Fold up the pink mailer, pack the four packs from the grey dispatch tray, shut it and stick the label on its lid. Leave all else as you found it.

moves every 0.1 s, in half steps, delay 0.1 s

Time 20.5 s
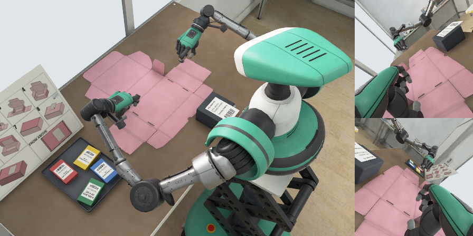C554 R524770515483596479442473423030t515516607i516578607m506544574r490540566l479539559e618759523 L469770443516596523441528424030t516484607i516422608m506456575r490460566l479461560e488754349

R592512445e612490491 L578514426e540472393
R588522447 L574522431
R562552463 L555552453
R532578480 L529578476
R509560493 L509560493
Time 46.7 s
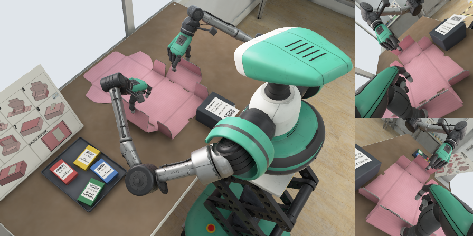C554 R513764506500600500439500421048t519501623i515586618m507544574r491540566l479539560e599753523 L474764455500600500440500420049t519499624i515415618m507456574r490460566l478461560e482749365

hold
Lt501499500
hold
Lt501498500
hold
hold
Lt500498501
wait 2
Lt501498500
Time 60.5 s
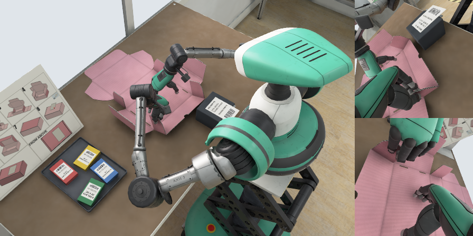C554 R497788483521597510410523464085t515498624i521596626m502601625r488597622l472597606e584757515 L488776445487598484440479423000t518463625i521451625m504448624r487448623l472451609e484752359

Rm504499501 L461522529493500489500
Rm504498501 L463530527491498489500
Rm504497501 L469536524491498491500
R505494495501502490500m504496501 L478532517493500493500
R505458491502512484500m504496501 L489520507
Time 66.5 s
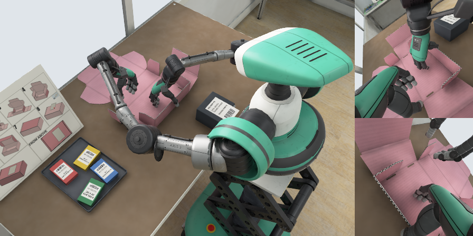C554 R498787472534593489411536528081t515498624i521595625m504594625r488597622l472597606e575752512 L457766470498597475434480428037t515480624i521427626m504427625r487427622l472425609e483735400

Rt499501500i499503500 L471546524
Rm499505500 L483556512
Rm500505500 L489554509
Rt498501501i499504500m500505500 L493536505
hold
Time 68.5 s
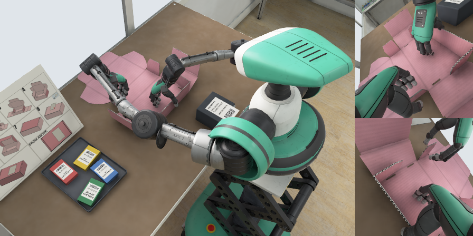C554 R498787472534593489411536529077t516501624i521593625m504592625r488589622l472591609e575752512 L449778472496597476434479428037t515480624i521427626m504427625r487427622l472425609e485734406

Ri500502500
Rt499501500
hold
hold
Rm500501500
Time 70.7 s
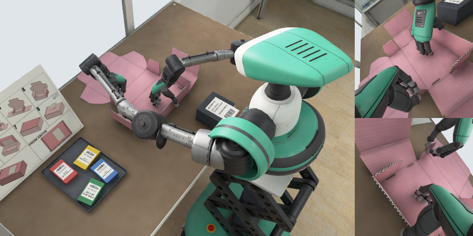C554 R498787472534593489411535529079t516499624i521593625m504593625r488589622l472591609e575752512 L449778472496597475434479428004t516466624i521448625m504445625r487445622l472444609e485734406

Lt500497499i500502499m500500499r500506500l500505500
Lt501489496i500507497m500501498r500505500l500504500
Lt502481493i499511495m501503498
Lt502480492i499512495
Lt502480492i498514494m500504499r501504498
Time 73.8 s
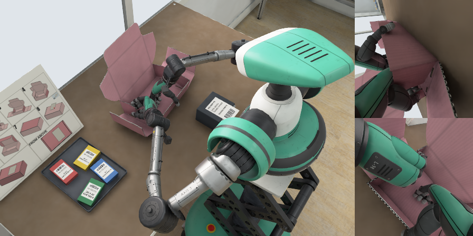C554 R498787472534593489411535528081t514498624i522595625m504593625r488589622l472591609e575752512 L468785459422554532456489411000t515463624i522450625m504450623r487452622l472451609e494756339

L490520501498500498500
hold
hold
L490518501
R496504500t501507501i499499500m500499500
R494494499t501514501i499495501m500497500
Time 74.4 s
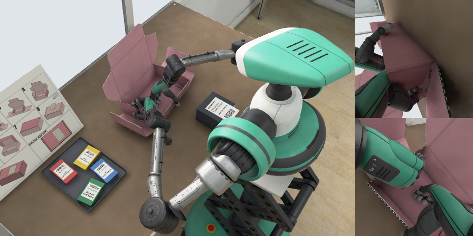C554 R498787472534593489411536528081t514498624i522595625m504593625r488589622l472591609e575752512 L468786459422554532456489411000t515463623i522451625m504450623r487453622l472451609e494756339

R494476499t501520501i499492501m500495500
R496456496t502518501i500493501
R502442498500498500500t502516499i500492500m500494500r500498500l500498501
R511430505501492506500t501513498i500492499m500493499r500494500l500494501 Lt504479492i497513494
R514428516501486512500t501512498i500492499m500493500r500492500l500492500
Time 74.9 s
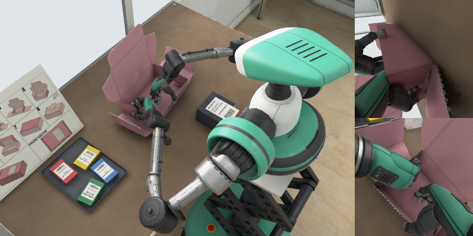C554 R499777471534593490411536527052t515517625i521584626m504586625r488588622l472590609e574748513 L468786459422555532456489411000t516463623i522450625m504450623r488453621l472451609e494756339

R515430524504480518500t501511498i500490499m500490500r500489500l500490500
R516438532504476520500t500510498i500491499m500490500r500490500l500491499e536478536 Lt506480493i503511496m501502499
R519446538503474522500t499496501i500497500m500498500r500498500l500499500e547482539
R522456548501472522500i500497500m500496500r500496500l500497500
R529468557499472522500t499497501i500499500m500499500r500496500l500496500 Li500513494
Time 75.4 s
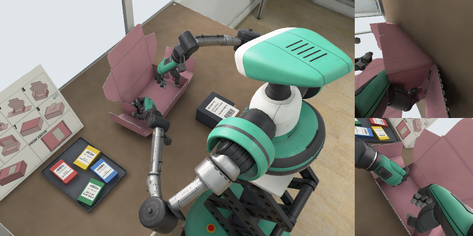C554 R503760479518598498402518509031t516528623i521573625m504575625r488576622l472578609e585743522 L468786459423555531456489411000t515463624i520449625m505450624r487452622l472451609e494757339

R536478564499474522500t501508499i500495500m500497500
R540486568497476523500t500498500i500499500m500498500
R540488570496474521500t500501500i500498500
R539490572496474521500t499493501i500502500
R537490572497474523500t500496501i500501500
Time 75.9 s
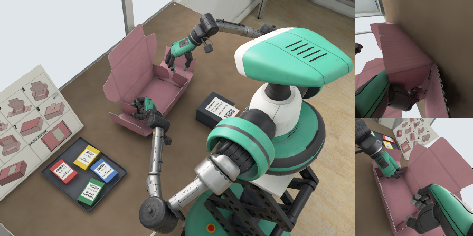C554 R513754496497600498401497484029t515527624i521569625m504571625r488572622l472573609e611745529 L468786459423555531456489411000t515463624i520450625m505450623r487452622l472451609e494756339

R539490572497474523500
R539500576494474521500
R538516582490474521500e585490490
R538528586488474521500
R540532586488474521500
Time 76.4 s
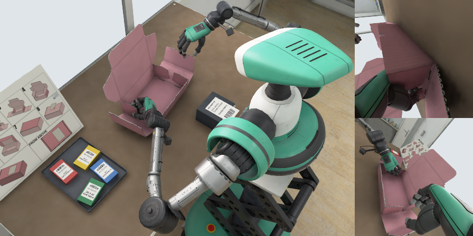C554 R524754516477597490411475462033t515523624i521571625m504571625r488571622l472573609e635743527 L468786459423555531456489411000t515463624i520450625m505450623r487452622l472451609e494756339

R540534586488474520500
R538534586488474520500
R528528565490478517500
R512516531
R499504506500496500500
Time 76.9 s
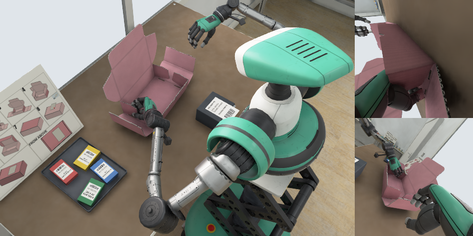C554 R534761536463589474427455448033t515523624i521571625m504571625r488571622l472573609e637748525 L468786459423555531456489411000t515463624i520450625m505450623r487452622l472451609e494756339

R496500498
hold
Lt506480492m500503498
hold
R494502501
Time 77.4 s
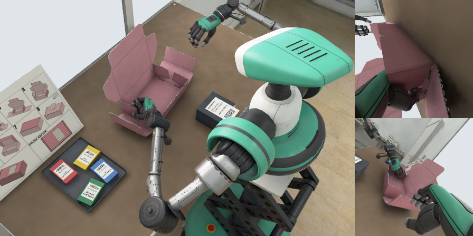C554 R534761536464590474427456447033t515523624i521571625m504571625r488571622l472573609e637748525 L468786459423555531456489411000t515463624i520450625m505450623r487452622l472451609e494756339

hold
hold
hold
R474498505502484496500 L494516499498500498500
R451498508505470495500 L494516499495500495500
R441516509504466498500 L494516499495500493500
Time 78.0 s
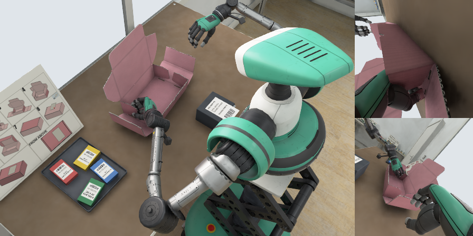C554 R530761536467590473431457441033t515523624i521571625m504571625r488571622l472573609e626750526 L468786459423556531456488411000t516463624i520450625m505450623r487452622l472451609e493756340

R450542506498470500500 L494516499497498492500
R470572502491482507500
R488592497485494512500 Lm500501500
R490590485485500512500
R483572472489500509500
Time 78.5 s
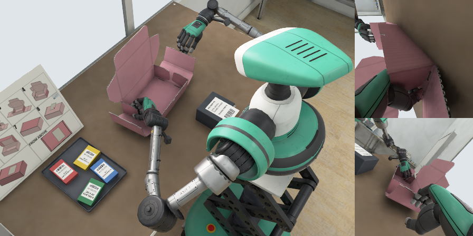C554 R522777536468586461445450433033t515523624i521571625m504571625r488571622l472573609e612758523 L468787459426560530456489411000t516463624i520450625m505450623r488453622l472451609e493756340

R473542459491496507500e492522485
R468516451491492507500
R468496453489490507500
R471486455487488510500m500500501
R469482457485488512500m500501501
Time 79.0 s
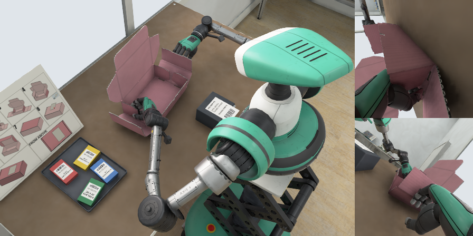C554 R515783525464579451453439436033t515523624i521571625m504570625r488571622l472573609e607763519 L468787459426560530456489411000t516463624i520450625m505450623r488453622l472451609e493756340

R471482459483488510500
R476472467487490508500
R481462474495492505500 Lt504481492
R481460474500494500500
R478466468505496495500m501503501
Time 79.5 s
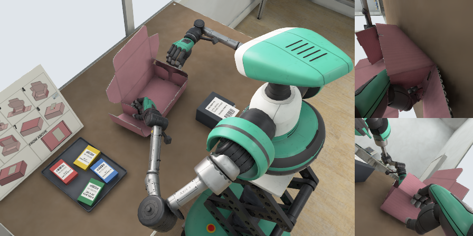C554 R509775515464571440464430439033t515523624i521571625m504570625r488571622l472573609e601763517 L468787459426560530456489411000t517462624i520449625m505450623r488453621l472451609e493756340

R475476463511496493500 L494512499498500500500
R475486461519498490500
R475498461526500485500i500503501e495482511 Lt503481493i499514494
R478504464528500485500i500506502m500508502e493478513
R485508474519500490500i500509502m500511503
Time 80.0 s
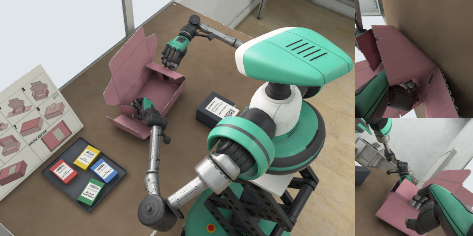C554 R504771508472583452459444428026t515523624i521564624m505564623r488569621l472573609e599759520 L467787459426560530455488412000t516462623i518449625m505451623r488455621l472451609e493755340

R492506481507498495500i501512503m499513504r500503501 L500510502i503516493
R495506491i501511502
Ri500503500
Ri500498499m500502500 Lt503483493r500502499
Ri500496499m500501500r500499500
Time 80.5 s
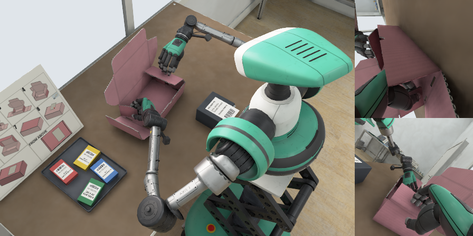C554 R503772505475586456458450425037t515523624i521575626m504575626r488572622l472573609e598759520 L467788459426560530455488411000t516462623i517449625m505450623r488454621l472451609e493755340

Rm500499500
Rm500498500
R498502498504500498500m500497500
R493508489515500492500m500497500
R485514478526500485500m500497499
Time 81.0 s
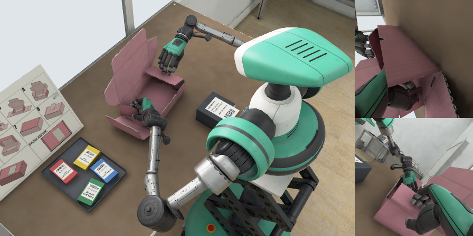C554 R503772505476588458457452424035t515522624i521571625m504574626r488571622l472573609e598758520 L467788459426560529455488411000t516462623i517449625m505450623r487455621l472451609e493755340

R481516474534502482500m500497499 Lt502483493i502517492
R481518476537502486500
R486520487537502492500 Li501516493
R487522495538502496500 Lt499482493i498512494r501500500
R486524502538502502500m500500501
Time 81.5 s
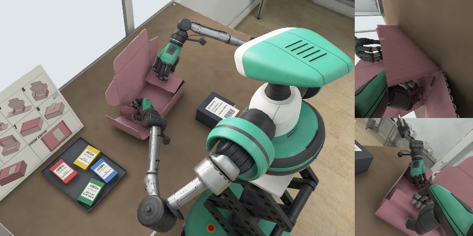C554 R499777501487599489451484414035t515521625i521571625m504571625r488571622l472573609e593753521 L467788459426560529455488411000t517463623i521449625m505451623r488455620l472451609e493755340

R486528504535502510500t500502500 Li499514494m500501499
R485532510529502521500
R482536514524502529500t499503499
R480540518520502534500 Lt500483494i502517492m500502499
R480538518518500532500
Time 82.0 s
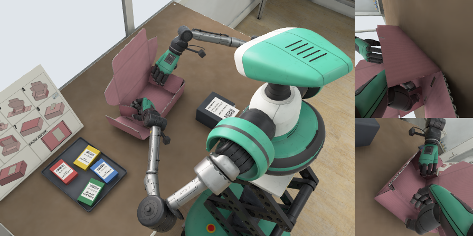C554 R494785504472595516450500413034t515522624i521572625m504571626r488571622l472573609e599756522 L467788459426561529455488411000t515462623i517449625m505450623r488454621l472451609e493755340

R487524514511500521500i499497500
R495512509t500501500 Lt499482493i499513494
Ri499495500 Li498511495
hold
Ri500494499m500499499
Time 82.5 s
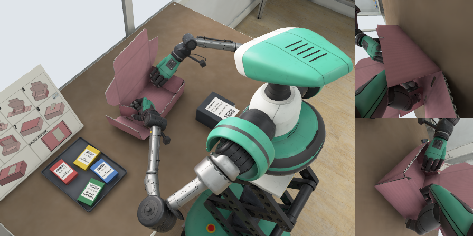C554 R492788506460589522451500413035t515523624i521574626m504572626r488571622l472573609e602758521 L467788459426560529456488411000t517463624i522449625m505451623r489455621l472451609e493756340

Ri500493499 Li498514494
Rt500502500i500494499r500496500l500497500
R501502508t501507499i500493499m500497500r500494500l500494500
R503502512500500500500t501513497i500490498m500496499 Lt499483494i501516493
R504502514t501514497i500489498m500495499
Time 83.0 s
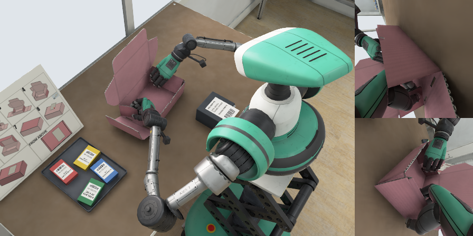C554 R492789506460589523451500413032t515525624i521573626m504571625r488567622l472569609e602758521 L467788459426561529455488411000t515462623i518448625m505450623r488454621l472451609e493756340

R504502514500502502500i499488497m500494498r500496499
R504500514i499488498m500494499r500495498l500499500 Li498512494
R506500513502500502500i499488497 Lt497482493i497511495
R503500510503500506500t502508498i499488498m500494499l500498500
R503500508505502509500t502508498
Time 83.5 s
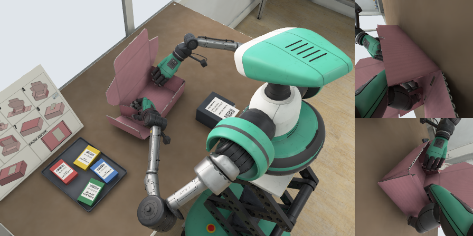C554 R493789508458588524451500413022t515532623i521570625m504568625r488565621l472567609e604759521 L467788459426560529456488411000t517463624i523449625m505451623r489455621l472451609e493756340

R503498506508502513500i499489498m500495499e523498505 Li498513495
R503500506508502515500t501508498i500489497m500494498l500498500
R503500506508500517500t501509498i500489497
R502500504508500517500
R500500504508502517500m501496499
